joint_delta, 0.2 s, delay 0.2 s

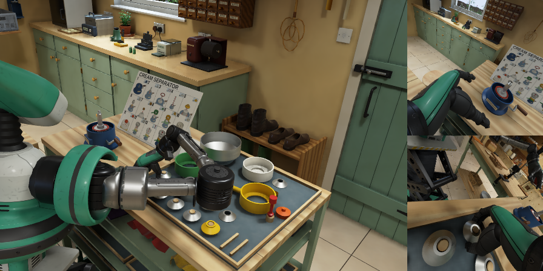R joints 85 78 -78 114 121 -73 -69, 404 -228 24, -1 2 -100, -14 99 2, 52, tips 15 13 124, 23 80 126, 6 80 125, -10 41 61, -21 40 55. L joints 46 75 -25 113 84 -42 67, 577 242 171, 25 -78 -57, -95 -31 1, 96, tips 15 12 123, 23 -106 124, 6 -106 125, -10 -40 66, -21 -39 60. Torso joints 192. Base. Camera -562 -569 738, 88 13 -45, 17 -98 5

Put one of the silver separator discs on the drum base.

R522500501503508489517485t500504501i500497500m500498500r500500501l501500500 L500501500500501500500500t500500500i499500500m500500500r500500500l501500500 B500500500
